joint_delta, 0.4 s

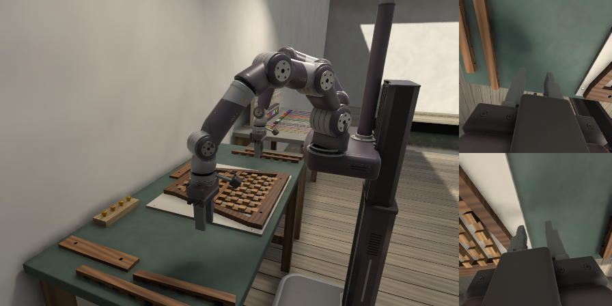R joints -4 31 28 105 3 16 0, 403 -163 87, -1 1 -100, 1 -100 -1, 34. L joints 53 36 32 71 0 42 -53, 340 556 130, 0 0 -100, 0 -100 0, 34. Torso joints 803. Base. Camera 21 1148 566, 36 -87 -33, -92 -39 1

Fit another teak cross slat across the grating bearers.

R666557455403472584362500 B500500500
